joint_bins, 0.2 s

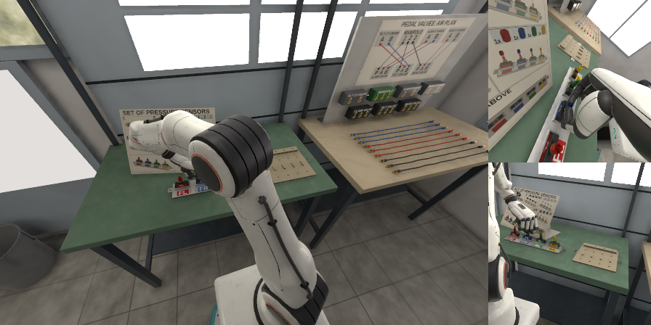R joints -31 23 93 -63 107 100, 553 160 915, 1 0 -100, -10 -100 0, 0, tips 25 51 154, 26 81 156, 9 64 89, -14 61 79, -31 60 72. Torso joints 422. Base. Camera 20 133 1492, 68 -21 -70, -30 -95 0

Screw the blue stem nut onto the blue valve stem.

136 146 101 130 170 148 0 128 128 128 128 128 128 128 128 128 128 128 128 128 128 128 128 128 128 128
